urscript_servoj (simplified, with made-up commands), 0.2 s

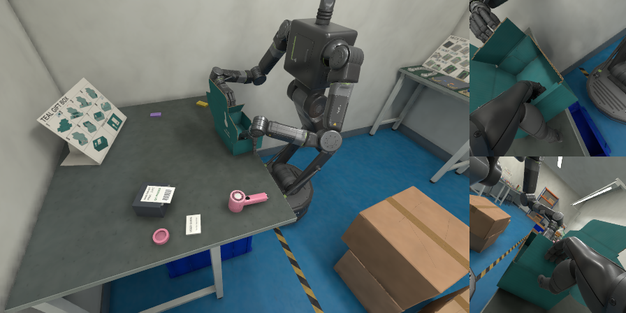R joints 16 24 -9 92 93 -92 -75, 375 -130 928, -5 49 -87, -8 87 49, 38, tips 16 22 124, 20 74 125, 4 76 125, -13 78 121, -27 80 110. L joints 14 27 -29 101 58 -79 -56, 354 120 820, 1 5 -100, -6 100 5, 85, tips 15 3 125, 21 -97 125, 4 -97 125, -12 -97 121, -27 -96 107. Torso joints 390. Base. Camera 735 919 1569, -25 -69 -68, -94 33 2
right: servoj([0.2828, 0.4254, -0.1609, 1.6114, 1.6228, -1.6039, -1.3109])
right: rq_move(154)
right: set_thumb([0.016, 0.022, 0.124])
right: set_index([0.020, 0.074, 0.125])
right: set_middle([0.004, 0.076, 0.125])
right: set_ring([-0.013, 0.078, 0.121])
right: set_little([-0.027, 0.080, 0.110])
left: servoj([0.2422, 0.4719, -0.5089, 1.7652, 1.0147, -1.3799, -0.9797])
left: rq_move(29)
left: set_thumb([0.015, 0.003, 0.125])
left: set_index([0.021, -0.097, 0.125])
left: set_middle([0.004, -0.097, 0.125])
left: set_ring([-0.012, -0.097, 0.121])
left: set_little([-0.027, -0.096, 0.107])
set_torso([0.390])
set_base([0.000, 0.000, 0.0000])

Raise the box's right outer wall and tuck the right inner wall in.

right: servoj([0.2879, 0.4158, -0.2295, 1.6458, 1.5140, -1.5667, -1.2697])
right: rq_move(142)
right: set_thumb([0.015, 0.017, 0.124])
right: set_index([0.021, 0.077, 0.125])
right: set_middle([0.004, 0.077, 0.125])
right: set_little([-0.027, 0.079, 0.110])
left: servoj([0.2469, 0.4682, -0.5264, 1.7506, 0.9951, -1.3924, -0.9745])
left: rq_move(28)
left: set_index([0.022, -0.097, 0.125])
left: set_middle([0.006, -0.097, 0.126])
left: set_ring([-0.012, -0.097, 0.122])
left: set_little([-0.027, -0.097, 0.106])
set_base([0.000, 0.000, 0.0005])
